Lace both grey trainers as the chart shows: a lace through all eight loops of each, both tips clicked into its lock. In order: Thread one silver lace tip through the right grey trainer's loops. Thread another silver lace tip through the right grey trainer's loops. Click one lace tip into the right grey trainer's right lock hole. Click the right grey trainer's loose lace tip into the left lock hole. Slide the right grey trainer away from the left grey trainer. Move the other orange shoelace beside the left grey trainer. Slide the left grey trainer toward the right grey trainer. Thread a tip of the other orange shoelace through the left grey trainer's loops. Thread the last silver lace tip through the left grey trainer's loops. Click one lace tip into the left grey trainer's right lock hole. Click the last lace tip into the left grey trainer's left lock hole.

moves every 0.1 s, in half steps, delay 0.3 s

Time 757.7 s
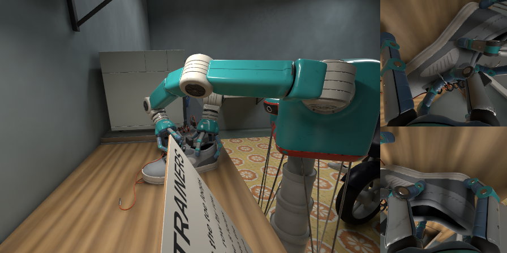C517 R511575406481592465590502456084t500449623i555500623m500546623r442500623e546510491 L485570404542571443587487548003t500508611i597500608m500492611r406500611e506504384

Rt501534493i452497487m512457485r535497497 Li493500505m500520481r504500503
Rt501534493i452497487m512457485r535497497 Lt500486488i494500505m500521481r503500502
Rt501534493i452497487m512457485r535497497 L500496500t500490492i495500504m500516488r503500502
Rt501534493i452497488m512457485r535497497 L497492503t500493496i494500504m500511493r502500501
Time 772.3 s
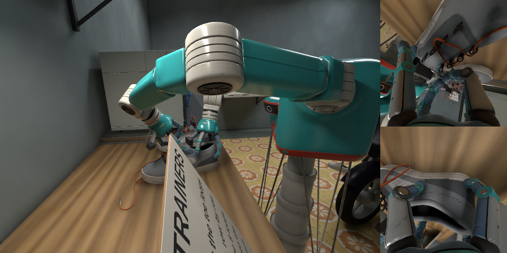C517 R511575406480592465590502456084t500449623i555500623m500546623r442500623e546510491 L486559403547575547428563471000t500506612i582500620m500493612r423500621e511496331

Rt501533493i452498487m512457485r535497497 L511504493502498501500
Rt501533493i451498487m512457485r535497497 L514508490504496501500
Rt501534493i452498487m512457485r535497497 L516508491
Rt501533493i452498487m512457485r535497497 L512506491502498501500
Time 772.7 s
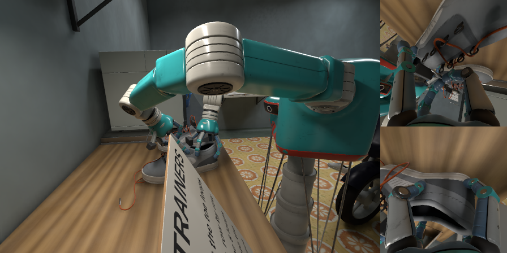C517 R511575406480592465590502456084t500449623i555500623m500546623r442500623e546510491 L487559403546575547428563471000t500506612i582500620m500493612r423500621e511496329

Rt501533493i452498487m512457485r535497497 L506502496502498501500
Rt501533493i451498487m512457485r535497497
Rt501533493i452498487m512457485r535497497 L503498499
Rt501533493i452498487m512457485r535497497
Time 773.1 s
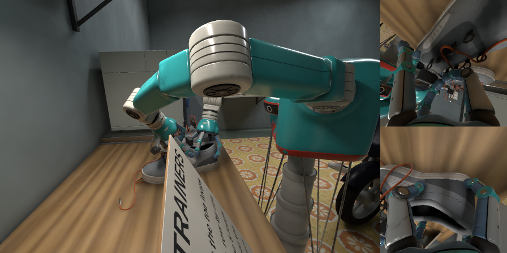C517 R511575406480592465590502456084t500449623i555500623m500546623r442500623e546510491 L489561401545574549428563470000t500506612i582500620m500493612r423500621e513497327

Rt501533493i452498487m512457485r535497497
Rt501533493i452498487m512457485r535497497
Rt501533493i452498487m512457485r535497497
Rt501533493i452498487m512457485r535497497
Rt501533493i452498487m512457485r535497497 L503500497
Rt501533493i452498487m512457485r535497497 L507502492
Rt501533493i452498487m512457485r535497497 L510502489498502499500
Rt501533493i452498487m512457485r535497497 L511502487
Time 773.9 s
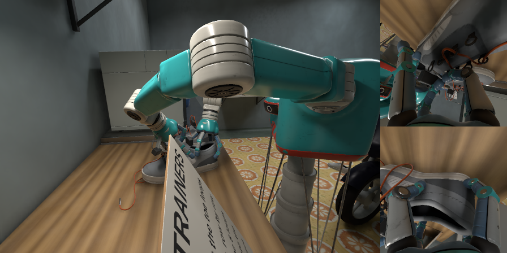C517 R511575406480592465590502456084t500449623i555500623m500546623r442500623e546510491 L489561401545574550428563471000t500506612i582500620m500493612r423500621e513497326

Rt501533493i453498487m512457485r535497497 L510504489498502499500
Rt501533493i451498487m512457485r536497497 L510504489
Rt501533493i453498488m512457485r536497497 L507498492498502499500
Rt501533493i453498488m512457485r536497497 L502496494494504498500
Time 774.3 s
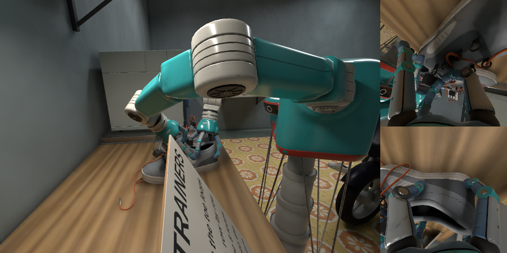C517 R511575406481592465590502456084t500449623i555500623m500546623r442500623e546510491 L491562399545575549428563471000t500506612i582500620m500493612r423500621e514497324

Rt501533493i453498488m512457485r536497497 L501496496489510496500
Rt501533493i452498487m512457485r536497497 L501496496483514494500
Rt501533493i452498487m512457485r536497497 L503498497480518491500t500482482i503500498m500526472r502500501
Rt501533493i452498487m512457485r536497497 L506500496482516491500
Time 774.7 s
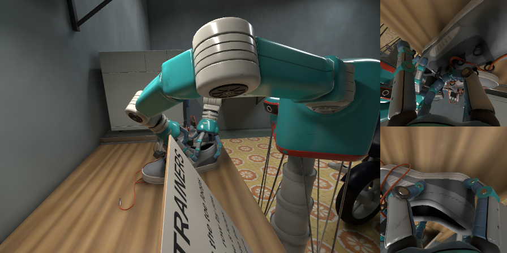C517 R511575406481592465590502456084t500449623i555500623m500546623r442500623e546510491 L492562397547575547428563471000t500506612i582500620m500493612r423500621e514496324

Rt501533493i452498487m512457485r536497497 L505500498489510496500
Rt501533493i453498488m512457485r536497497
Rt501533493i453498488m512457485r536497497 L503498499
Rt501533493i453498488m512457485r536497497
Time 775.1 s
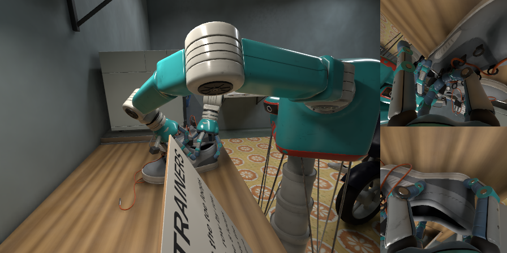C517 R511575406481592465590502456084t500449623i555500623m500546623r442500623e546510491 L493563396556577530428563471000t500506612i582500620m500493612r425500622e510496332

Rt501533493i453498488m512457485r536497497
Rt501533493i453498488m512457485r536497497
Rt501533493i453498487m512457485r536497497 Li504500498m500525473r499500500
Rt501533493i453498488m512457485r536497497 L500498500498500499500t500488487i507500495m500519481r493500497
Rt501533493i453498488m512457485r536497497 L499498502498502499500t500499495i511500492m500505493r488500494
Rt501533493i452498487m512457485r536497497 Lt500507499i508500494m500495499r483500489
Rt501533493i451498486m512457485r535497497 L499498502t500507499i507500495m500493499r486500490
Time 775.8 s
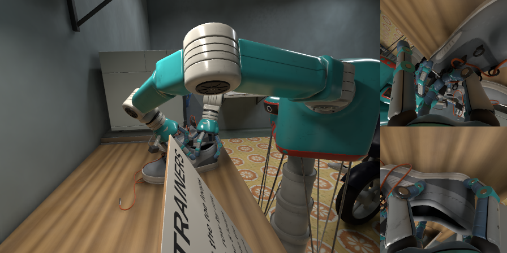C517 R511575406481592465590502456084t500449623i555500623m500546623r442500623e546510491 L493563396557577528428563471000t500506612i583500619m500493612r424500622e510496333

Rt501533493i452498487m512457485r536497497 L496500505t500507501i505500495m500492501
Rt501533493i453498487m512457485r536497497 L496502511t500503501m500492502
Rt501533493i452498487m512457485r536497497 L498502512t500500501i503500497r497500498
Rt501533493i451498486m512457485r535497497 L500502511t500499500i502500498m500494502
